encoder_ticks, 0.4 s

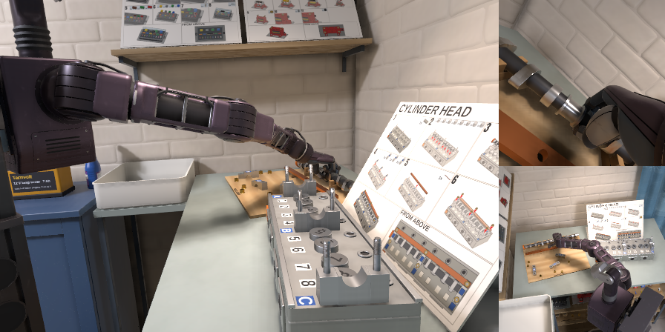R joints 74 31 -93 46 29 -48 84, 716 -338 25, 27 -16 -95, 76 -57 31, 2, tips 15 35 101, 18 45 103, 5 54 102, -8 34 48, -17 34 44. Torso joints 632. Base. Camera -203 -811 294, 74 64 -21, 65 -76 -5
2890,2406,994,2571,2378,1504,3005,2,15,35,101,18,45,103,5,54,102,-8,34,48,-17,34,44,632,0,0,2048

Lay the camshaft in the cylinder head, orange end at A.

2914,2455,1014,2660,2421,1468,2985,0,17,64,84,15,28,96,5,41,98,-9,35,47,-18,34,43,633,0,0,2048
